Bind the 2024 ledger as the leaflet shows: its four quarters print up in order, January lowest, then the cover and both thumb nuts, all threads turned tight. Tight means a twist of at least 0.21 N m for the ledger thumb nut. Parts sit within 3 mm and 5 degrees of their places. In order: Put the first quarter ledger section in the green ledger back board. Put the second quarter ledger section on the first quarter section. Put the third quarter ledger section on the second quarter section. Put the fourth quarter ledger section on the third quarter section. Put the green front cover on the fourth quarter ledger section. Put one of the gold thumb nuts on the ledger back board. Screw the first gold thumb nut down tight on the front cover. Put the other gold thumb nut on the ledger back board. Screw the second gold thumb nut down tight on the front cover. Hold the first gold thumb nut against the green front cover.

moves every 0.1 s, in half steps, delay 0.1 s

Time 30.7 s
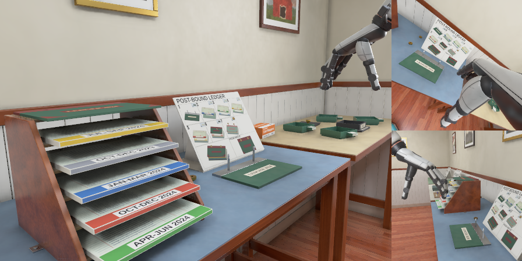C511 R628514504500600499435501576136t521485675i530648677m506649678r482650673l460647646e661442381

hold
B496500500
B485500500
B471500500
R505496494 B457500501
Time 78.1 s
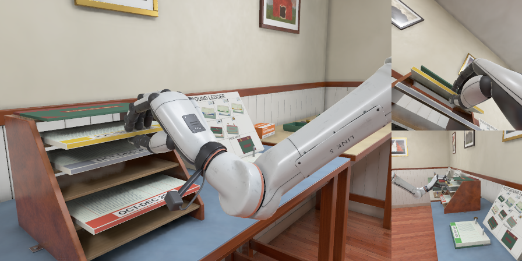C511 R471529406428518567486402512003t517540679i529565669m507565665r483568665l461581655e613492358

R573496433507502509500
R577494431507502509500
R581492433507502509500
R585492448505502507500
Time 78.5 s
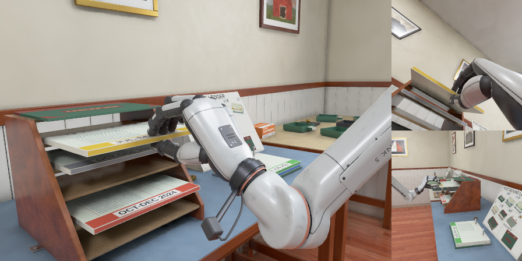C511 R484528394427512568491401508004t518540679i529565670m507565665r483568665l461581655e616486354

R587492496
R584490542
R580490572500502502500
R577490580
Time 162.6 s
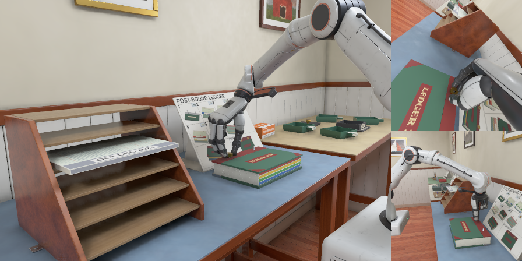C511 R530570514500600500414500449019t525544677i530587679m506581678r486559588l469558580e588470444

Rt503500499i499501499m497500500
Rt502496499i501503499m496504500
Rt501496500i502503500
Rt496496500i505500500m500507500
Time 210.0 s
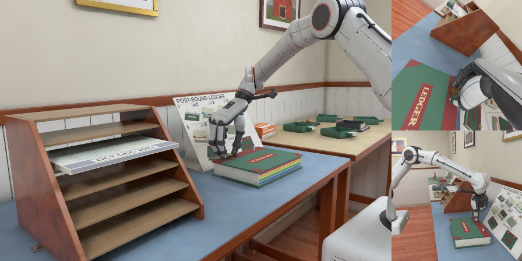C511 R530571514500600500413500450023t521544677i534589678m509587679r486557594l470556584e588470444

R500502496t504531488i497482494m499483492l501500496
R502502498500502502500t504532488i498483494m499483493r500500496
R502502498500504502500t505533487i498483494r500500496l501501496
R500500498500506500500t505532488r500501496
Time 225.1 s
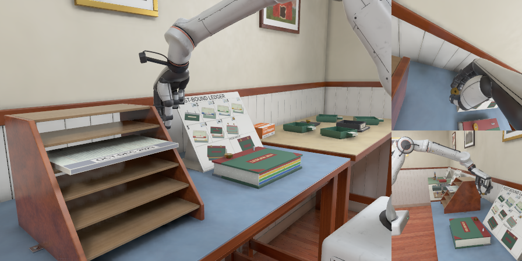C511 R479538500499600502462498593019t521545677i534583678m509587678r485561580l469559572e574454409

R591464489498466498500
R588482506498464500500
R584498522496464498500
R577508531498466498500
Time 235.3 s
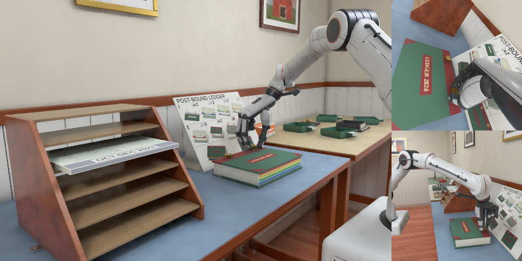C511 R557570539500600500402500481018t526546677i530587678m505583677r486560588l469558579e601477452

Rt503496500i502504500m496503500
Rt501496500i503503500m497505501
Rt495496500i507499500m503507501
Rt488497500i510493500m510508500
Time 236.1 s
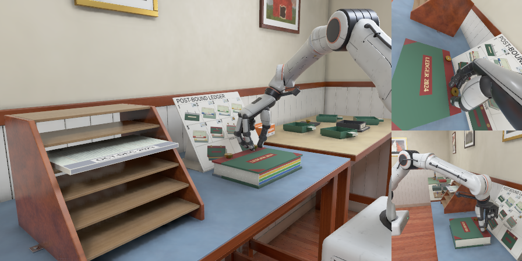C511 R557570539500600500402500481025t513541677i542581678m514593678r486560588l469558579e601477452

Rt505517497i493492498m499489498
R500498498t508514498i495496499m498490498
Ri496497499m497490497
Rt509514497i496497499m496490497
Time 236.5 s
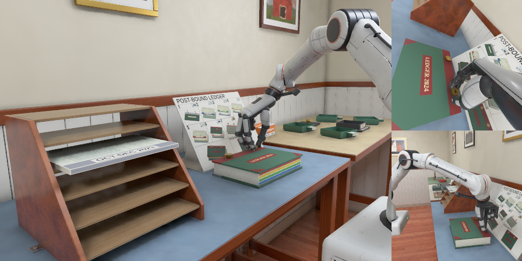C511 R557570539500600500402500482017t513545677i538577678m516589678r486560588l469558579e601477452

Rt509515496i496498498m494490497
Rt509515496i495498498m494489497
Rt509516495i494497497m494489496
Rt508516495i493496497m495488496
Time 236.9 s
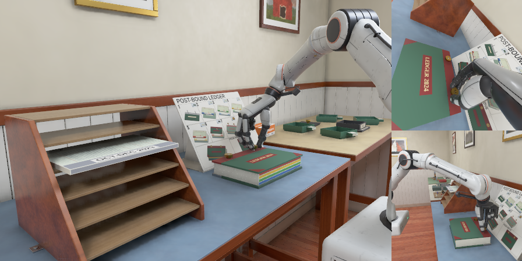C511 R557569539500600500402500481019t519545677i536582679m511588678r486560588l469558579e601477452

Rt507517495i494495497m496489497
Rm498489497
Rt503500500i499501500m497499501
Rt503497500i501504500m496503501
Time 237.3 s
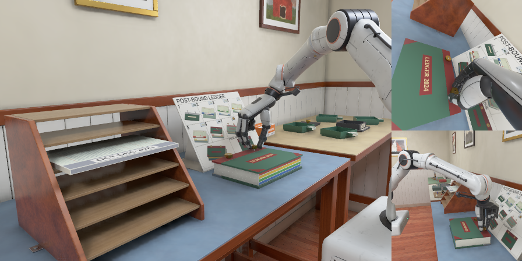C511 R557570540500600500402500481018t527546677i529587678m504582677r486560588l469558579e601477452

Rt502497500i502504500m496504500
Rt498496500i505500500m500506500
Rt490497500i509495500m507507500
Rt485498500i511490500m513508500
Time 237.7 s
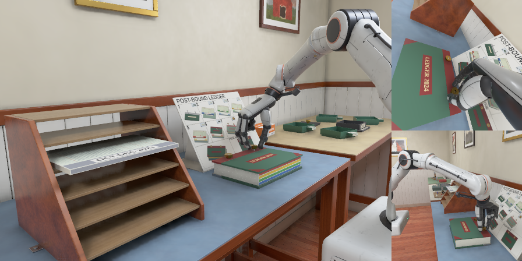C511 R557570539500600500402500482025t529542677i531591678m500586678r486560588l469558579e601477452

Rt485500500i509489500m513505500
Rt492504499i503491499m508500499
Rt499511498i497492498m503494498
Rt504517497i493492497m499490497
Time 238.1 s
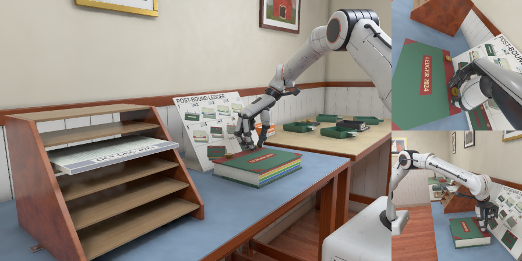C511 R557570539500600500402500481023t512542677i543579678m515593678r486560588l469558579e601477452

Rt507515498i494495499m498489498
Rt508513498i496496499
Ri496497498m497490497
Rt509514497i495497498m495490497
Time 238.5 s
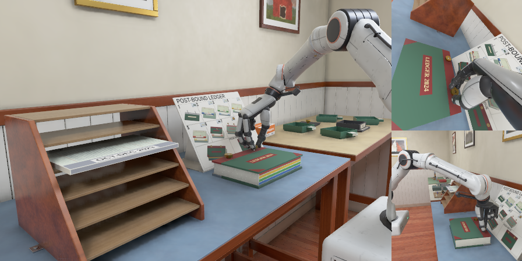C511 R557569539500600500402500482016t513546677i538578678m516589678r486560588l469558579e601477452

Rt509514496i494498498m494490497
Rt510515496i494498498m494489497
Rt509516495i494497497m495488496
Rt507517495i494496497m496488497
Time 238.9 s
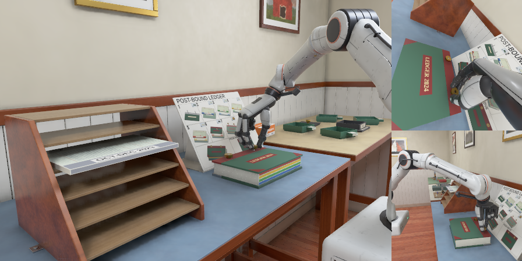C511 R557569539500600500402500481019t520545677i534583679m510587678r486560588l469558579e601477452

Rt505517495i495495497m497488497
Rt503501499i497501499m497498500
Rt503498500i500502500m496501500
Rt502497500i502504500m495503500
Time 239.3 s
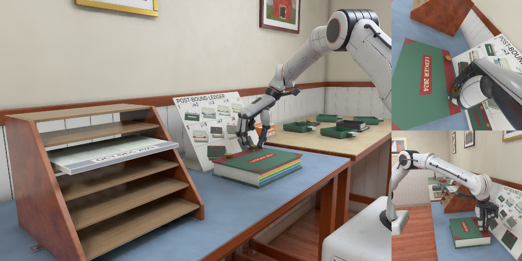C511 R557570540500600500402500481018t528546677i528588678m504582677r486560588l469558579e601477452

Rt500497500i504502500m498504500
R500498498t493496500i508498500m504507500
Rt486497500i511492500m511508500
Rt484500500i510489500m514507500
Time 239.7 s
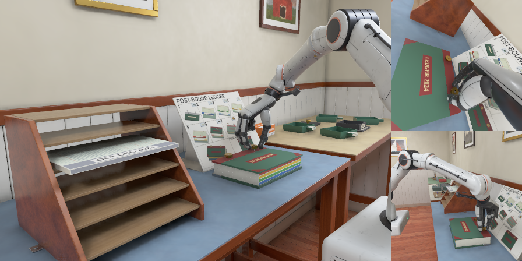C511 R557570539500600500402500482027t525541677i535589678m503589677r486560588l469558579e601477452

Rt489503500i505490500m510503500
Rt497509499i499491499m505496499
Rt503515497i494492498m501491498
Rt505516497i493492498m499489498
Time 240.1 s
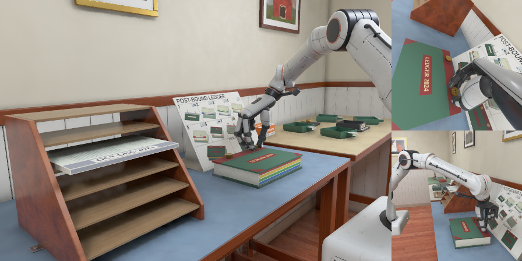C511 R557570539500600500402500481020t512544677i542578678m515592677r486560588l469558579e601477452

Rt507514498i495496499m498490498
Rt508513497i496496498m497491497
Rt509514497i496497498m496491497
Rt510514496i495497498m494490497
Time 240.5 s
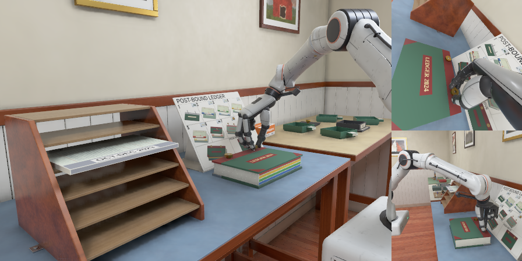C511 R557570539500600500402500482017t513545677i538579679m515589678r486560588l469558579e601477452

Rt510515496i494497498m494490497
Rt510515495i494497497m494489497
Rt508516495i494496497m495489497
Rt507517495i494495497m497489497
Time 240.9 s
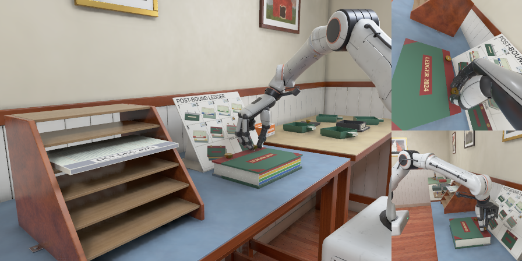C511 R557570539500600500402500481019t521545677i533584679m508586677r486560588l469558579e601477452

Rm498490497
Rt503500500i499502500m497500500
Rt503497500i502504500m496503501
Rt501496500
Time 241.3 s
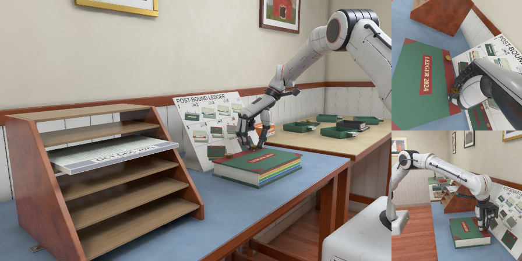C511 R557570540500600500402500481018t528545677i528588678m503582677r486560588l469558579e601477452

Rt496496499i506500499m502506500
Rt489497500i509494500m508507500
Rt484499500i511490500m513508500
Rt486502500i508489500m512505500
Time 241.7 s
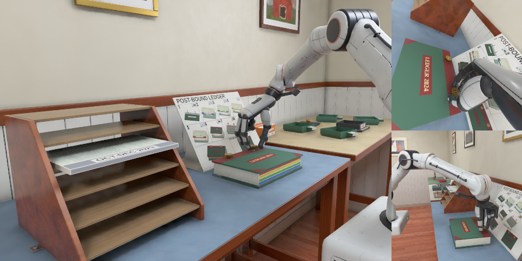C511 R557570539500600500402500482027t524541677i535589678m504589678r486560588l469558579e601477452

Rt493506499i502491499m507499499
Rt501512498i496492498m502493498
Rt505516498i493492498m499489498
Rt508514498i495495499m498490498
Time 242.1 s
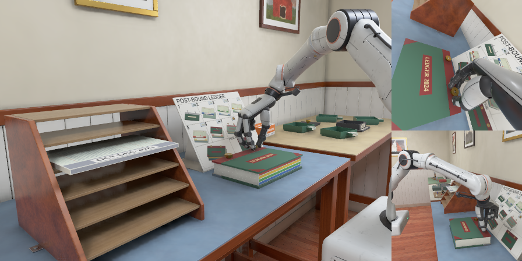C511 R557570539500600500402500482017t512545676i540577677m516590677r486560588l469558579e601477452

Ri496496499
Rt509513497i496497498m496491497
Rt509514497i495497498m495490497
Rt510515496i494497498m494490497
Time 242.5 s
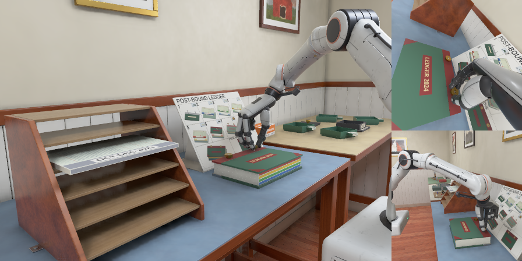C511 R557570539500600500402500481017t515545677i538580678m514588678r486560588l469558579e601477452

Rt510515496i494497498m494489497
Rt509516495i493496497m495489497
Rt508516495i494495497m496489497
Rt506517495i495494497m498489497
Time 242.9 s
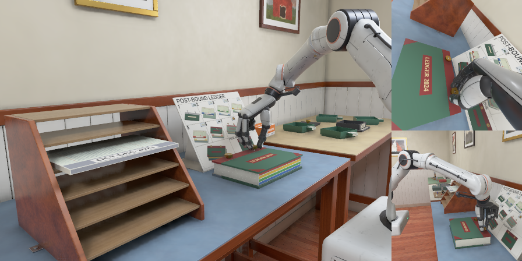C511 R557570539500600500402500481019t523545677i532585679m507585678r486560588l469558579e601477452

Rt503501500i498501499m497499500
Rt503498500i500503499m496502500
Rt502497500i502504500m496504500
Rt499496500i505501500m500505500
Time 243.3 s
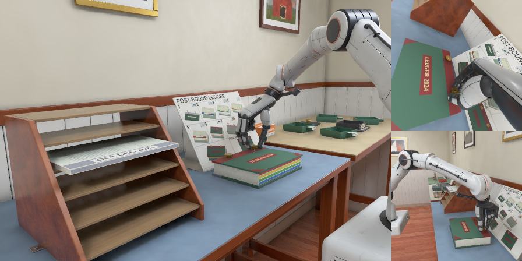C511 R557570539500600500402500482020t528545677i529589678m502583677r486560588l469558579e601477452

R500498498t492496500i508496500m506507500
Rt485498500i511491500m512508500
Rt484500500i509489500m513506500
Rt490504499i504491499m509502499
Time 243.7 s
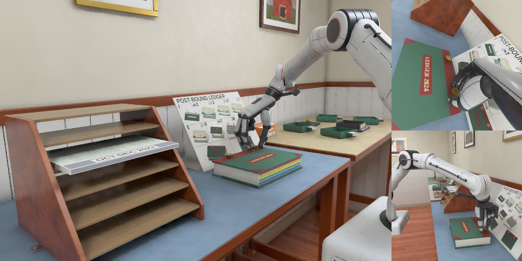C511 R557570539500600500402500482027t521541677i538587678m507591677r486560588l469558579e601477452

Rt498510499i498492499m504495499
Rt504516497i494492498m500490498
Rt505516497i494492498m499489498
Rt508514497i496496498m498490497
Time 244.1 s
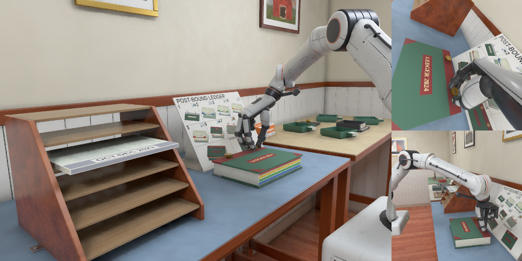C511 R557570539500600500402500482017t512545677i540577678m516590677r486560588l469558579e601477452

Rt509514497i496497499m496490497
Rt510514496i495498498m495490497
Rt510515496i495498498m494490497
Rt509515496i494497498m494489497
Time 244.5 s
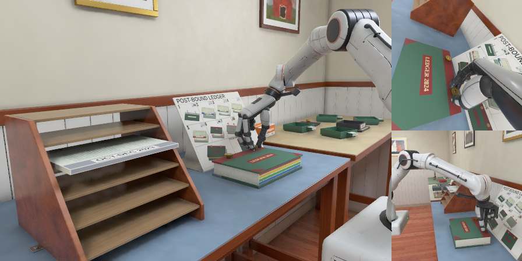C511 R557570539500600500402500482018t515545677i537580678m514588677r486560588l469558579e601477452

Rt509516496i494497498m494489497
Rt508517495i494496497m495489497
Ri495495497m497489497
Rt505517495i496494497
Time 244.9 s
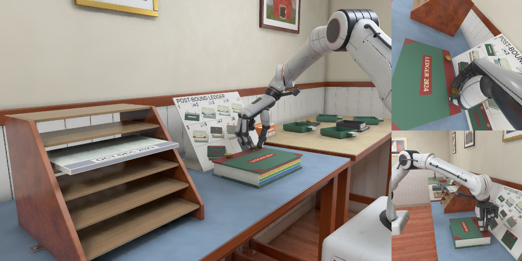C511 R557570540500600500402500481019t524545677i531586679m506584677r486560588l469558579e601477452

Rt503499500i499502500m497501501
Rt503497500i502504500m495503500
Rt501496500i504503500m497505500
Rt495496500i507498500m503507500
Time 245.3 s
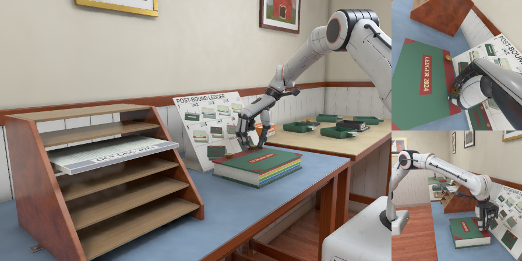C511 R557570540500600500402500482021t528544677i529590678m502583678r486560588l469558579e601477452

Rt488497500i510493500m510508500
Rt484499500i510489500m513507500
Rt488502500i506490500m511503500
Rt495507499i500492499m506498499
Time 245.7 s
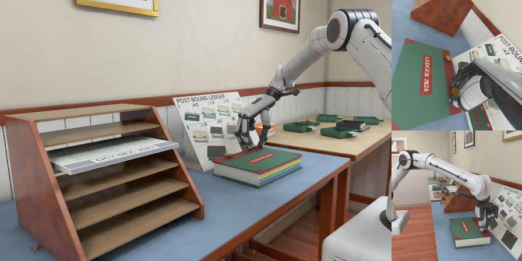C511 R557570539500600500402500482027t518541677i540584678m510592677r486560588l469558579e601477452

Rt502514498i495492498m501492498
Rt504517497i493492498m499489498
Rt507514498i495495499m498490498
Rt508513497i496496498
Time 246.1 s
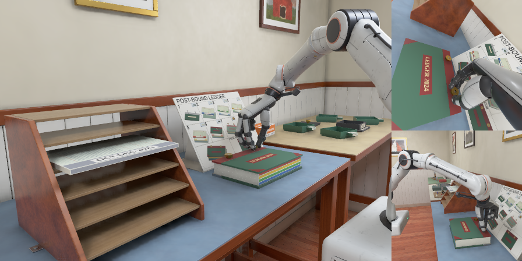C511 R557570539500600500402500482016t512546677i539577678m516590677r486560588l469558579e601477452

Rt509514497i496497498m496490497
Rt509514496i495498498m495490497
Rt509515496i494498498m494489497
Rt509516495i494497497m494489496
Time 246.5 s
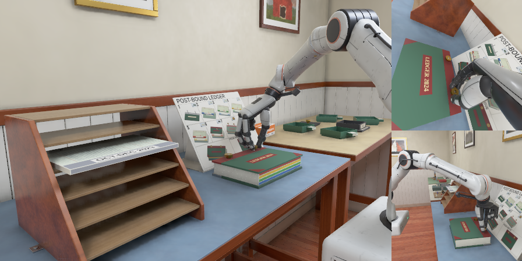C511 R557570539500600500402500482019t517545677i536581679m513589678r486560588l469558579e601477452

Rt508516495i494496497m494488497
Rt507517495i495495497m496488497
Ri496494497m498489497
Rt503501500i499501500m497499500
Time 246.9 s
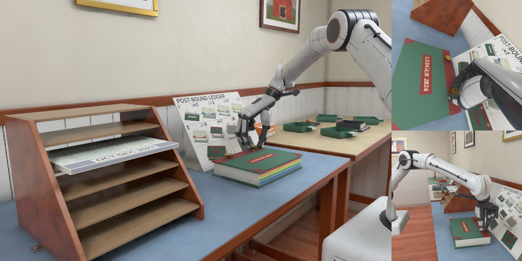C511 R557570540500600500402500481018t526545677i530587678m505583677r486560588l469558579e601477452

Rt503497500i501504500m496503500
Ri502504500
Rt497496499i505500499m500506500
Rt490497500i509495500m507507500
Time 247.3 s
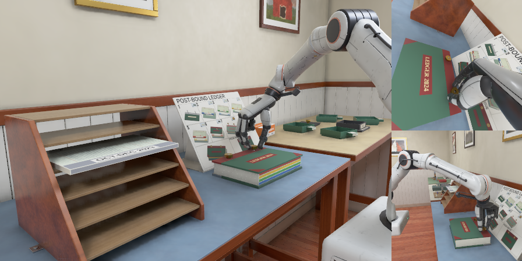C511 R557570539500600500402500482023t530543677i530591678m501584677r486560588l469558579e601477452

Rt484498500i511490500m512508500
Rt485500500i509489500m513506500
Rt492505500i503491500m508501500
Rt500511499i497492499m503494499
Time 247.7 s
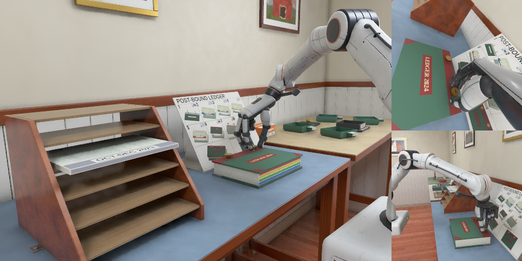C511 R557570539500600500402500481026t514541677i542582678m512593677r486560588l469558579e601477452

Rt504516497i493492498m500489498
Rt508514497i494495498m498489497
hold
Rt508513497i496497498m496491497
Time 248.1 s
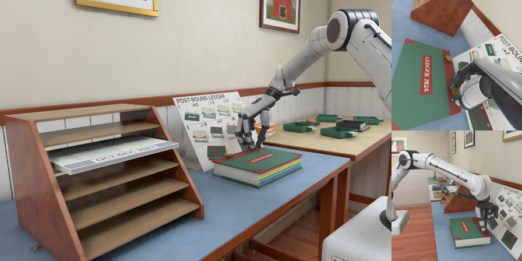C511 R557570539500600500402500482016t512546677i539577678m516589677r486560588l469558579e601477452

Rt509514497i495497498m495490497
Rt509514496i494497498m494490497
Rt509515496i494497498m494489497
Rt509516495i494497497m495489497
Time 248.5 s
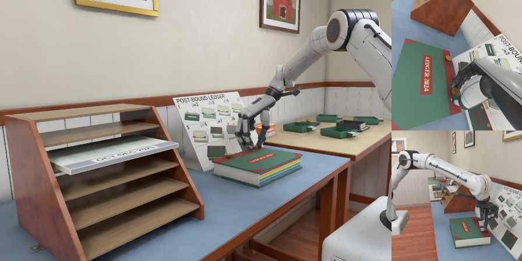C511 R557570539500600500402500482019t518545677i536582679m511588677r486560588l469558579e601477452

Ri494496497m496488497
Rt506517495i495495497
Rt504502500i497501500m497498500
Rt503499500i500502500m496501500
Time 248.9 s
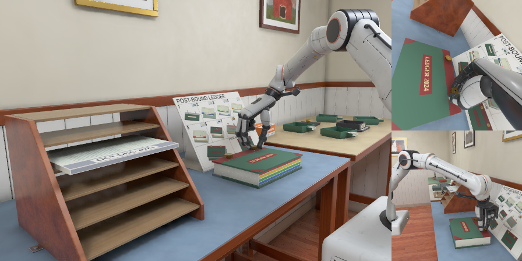C511 R557570540500600500402500481018t526546677i529587678m504583677r486560588l469558579e601477452

Rt502497500i502504500m495503501
Rt500497499i504502499m499504500
Rt493496500i508498500m505507500
Rt486497500i510492500m511508500
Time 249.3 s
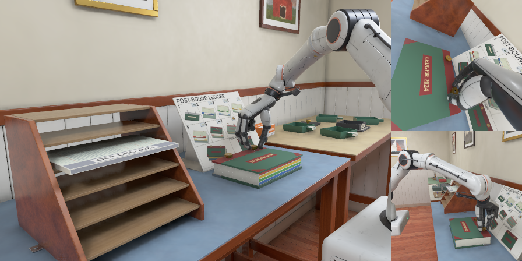C511 R557570539500600500402500482024t529543677i530591678m500585678r486560588l469558579e601477452

Rt484499500i510489500m513507500
Rt489503500i505490500m510502500
Rt497509499i499492499m505496499
Rt503515498i494492498m501491498
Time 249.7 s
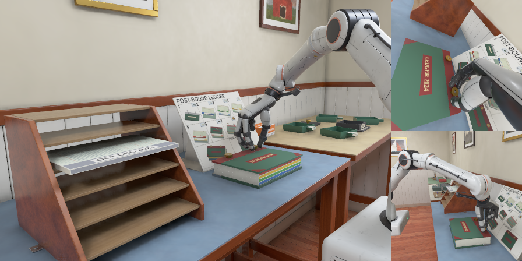C511 R557570539500600500402500481025t513541677i543580678m514593678r486560588l469558579e601477452

Rt505517497i493492498m499489498
Rt508514497i495495498m498490497
Ri496496498m497491497
R500500498t509514497i496497498m495491497
